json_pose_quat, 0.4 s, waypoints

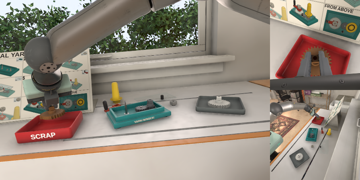R 417 662 86, 62 37 -69, 51 -86 0, 15. Camera -106 393 242, 97 0 -24, -2 -100 -9
{"arm": {"position": [0.417, 0.662, 0.086], "rotation": [0.104, -0.887, -0.243, -0.379], "gripper": 0.015}}

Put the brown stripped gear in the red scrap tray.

{"arm": {"position": [0.417, 0.665, 0.085], "rotation": [0.105, -0.886, -0.244, -0.379], "gripper": 0.000}}
